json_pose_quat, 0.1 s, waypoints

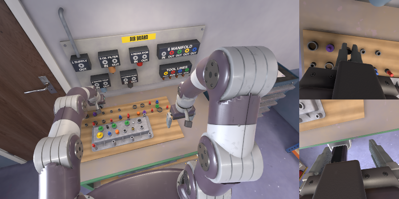R 339 -237 251, 0 0 -100, 0 -100 0, 94. L 674 172 89, 35 -1 -94, -3 -100 0, 13. Base. Camera 20 -17 850, 63 -15 -76, -23 -97 0
{"right": {"position": [0.339, -0.237, 0.251], "rotation": [0.000, -1.000, 0.000, 0.002], "gripper": 0.094}, "left": {"position": [0.674, 0.172, 0.089], "rotation": [0.003, 0.984, -0.014, 0.177], "gripper": 0.013}, "base": [0.000, 0.000, 0.000]}

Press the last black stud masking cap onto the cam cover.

{"right": {"position": [0.338, -0.238, 0.251], "rotation": [0.000, -1.000, 0.000, 0.000]}, "left": {"position": [0.608, 0.095, 0.123], "rotation": [0.018, 0.981, -0.084, 0.171], "gripper": 0.000}, "base": [0.000, -0.001, 0.000]}
